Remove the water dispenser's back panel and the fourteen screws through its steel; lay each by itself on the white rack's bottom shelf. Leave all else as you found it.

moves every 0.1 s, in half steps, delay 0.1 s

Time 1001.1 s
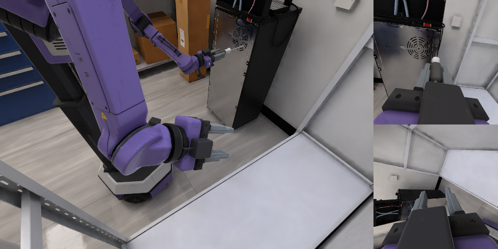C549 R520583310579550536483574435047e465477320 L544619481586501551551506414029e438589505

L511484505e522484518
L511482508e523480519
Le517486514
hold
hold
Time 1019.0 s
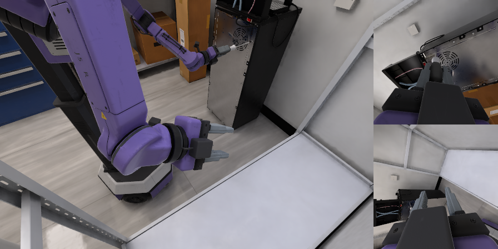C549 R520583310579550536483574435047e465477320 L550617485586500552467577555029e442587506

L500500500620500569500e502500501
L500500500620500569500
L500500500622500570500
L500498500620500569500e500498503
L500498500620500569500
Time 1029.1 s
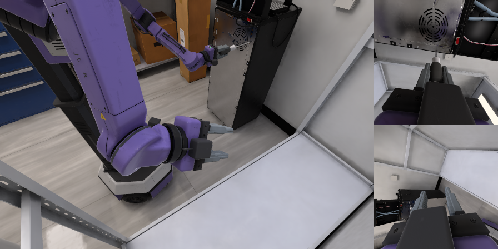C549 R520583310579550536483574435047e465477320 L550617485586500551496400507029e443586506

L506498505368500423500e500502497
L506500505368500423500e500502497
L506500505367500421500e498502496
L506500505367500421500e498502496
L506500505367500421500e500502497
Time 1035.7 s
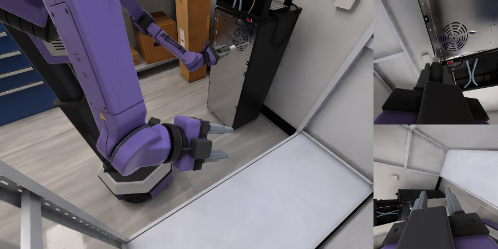C549 R520583310579550536483574435047e465477320 L550617485586499551452465580029e441588505

L506498505368500423500e500500497
L506498505367502421500e498500499
L506498505367502421500e498500499
L506500505367502421500e498502499
L505500504375500427500e498502499
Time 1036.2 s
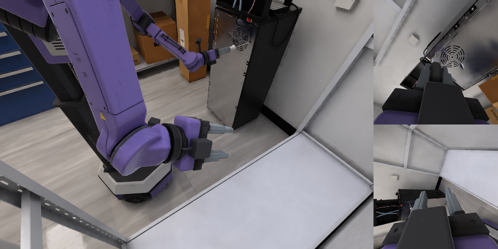C549 R520583310579550536483574435047e465477320 L550617485586499551460562568029e441588505

L502500501414500448500
L498498499460500476500
L497498498503500500500
L498498499530500517500
L498500499561500534500
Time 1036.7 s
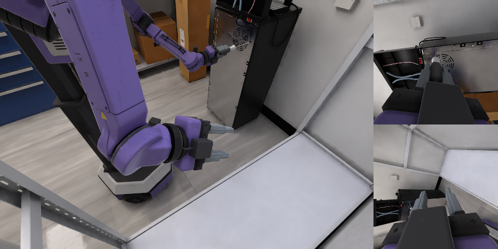C549 R520583310579550536483574435047e465477320 L550617485585500552484595527029e440589504

L500498500587500550500e499500502
L500500500606500562500
L500498500617500567500
L500500500620500569500e499498502
L500500500620502569500
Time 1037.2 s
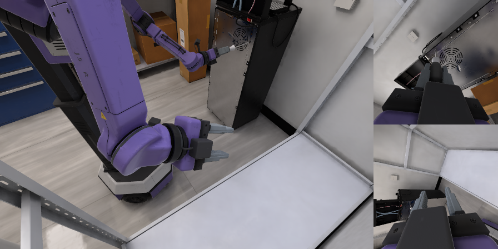C549 R520583310579550536483574435047e465477320 L549617484586499552458557571029e441588505

L500498500620500569500e497500500
L500498500620500569500
L500498500622500570500
L500500500622500570500e500498503
L500500500620500569500
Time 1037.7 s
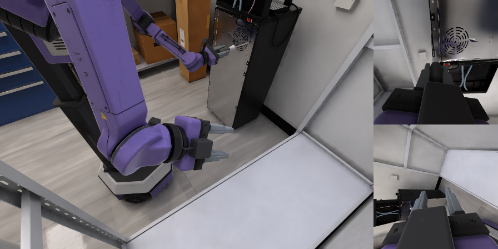C549 R520583310579550536483574435047e465477320 L549617484586499551452465581029e441588505

L500500500620500569500e499500502
L500498500620500569500
L500498500622500570500e500498503
L502498501622500570500
L502498501620500569500e502498501
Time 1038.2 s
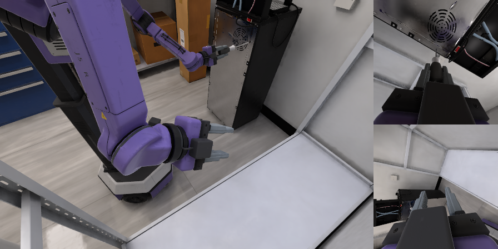C549 R520583310579550536483574435047e465477320 L549617484586500551487403522029e441587506

L500498500620500569500
L500500500620500569500e502498501
L500500500622500570500
L500500500622500570500e502498501
L499498502622500570500
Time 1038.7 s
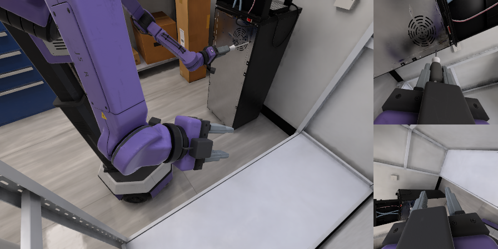C549 R520583310579550536483574435047e465477320 L550617484586501551529418451029e442587506

L499498502620500569500e502498501
L500498500620500569500
L502498501617500567500e503500500
L503498502596500555500
L506498505570500540500
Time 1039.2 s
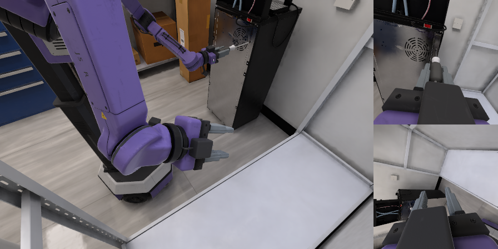C549 R520583310579550536483574435047e465477320 L549617484586501551551508414029e442586507

L505498504541500522500
hold
hold
hold
hold
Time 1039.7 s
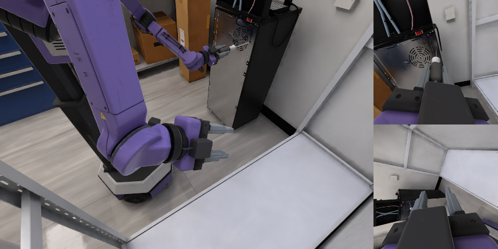C549 R520583310579550536483574435047e465477320 L550617485586501552546543423029e443586507

hold
L505500504461500475500
L506500505422500451500e498502496
L506500505389500432500e496502495
L506498505374500424500e495504496
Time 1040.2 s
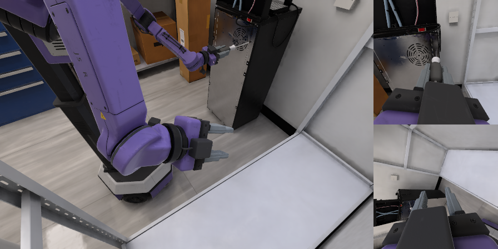C549 R520583310579550536483574435047e465477320 L550617485586501552551518416029e443586507

L506498505371500422500e497502498
L506498505370500421500e497502500
L506498505370500421500e498502499
L506498505368500420500e498502499
L505498506368500420500e497500498
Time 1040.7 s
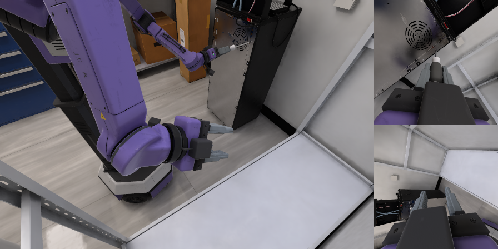C549 R520583310579550536483574435047e465477320 L550617484586501551535427442029e442587506

L505498506368500420500e497500498
L505498506370500421500e497500498
L506498505368500423500e500502497
L506500505367500421500e500502497
L506500505367500421500e500502497
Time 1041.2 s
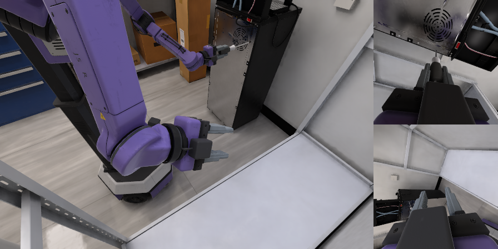C549 R520583310579550536483574435047e465477320 L550617484586500551486404524029e441587506

L506500505368500420500e500502497
L506500505368500423500e500502497
L506500505368500423500e500502497
L506500505367500421500e500500497
L506500505367500421500e501500498
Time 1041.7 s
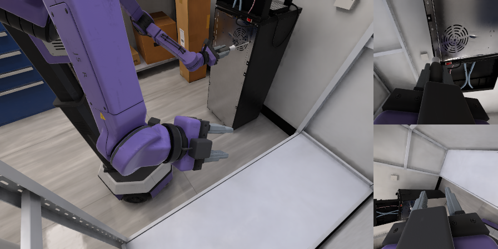C549 R520583310579550536483574435047e465477320 L550617484586500551451474583029e440588505

L506500505367500421500e501500498
L506500505367502421500
L506500505368502423500e498500499
L506500505368502423500e498500499
L505500504376502426500e498502499
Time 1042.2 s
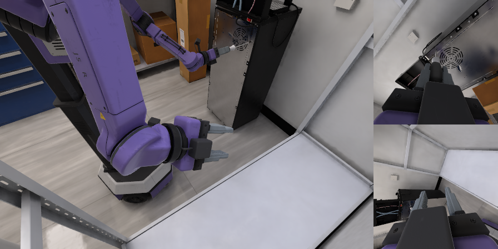C549 R520583310579550536483574435047e465477320 L550617485586500552463570562029e440588504

L502500501414500448500
L498498499460500476500
L497498498502500501500
L498498499530500517500
L498500499561500534500e499500502
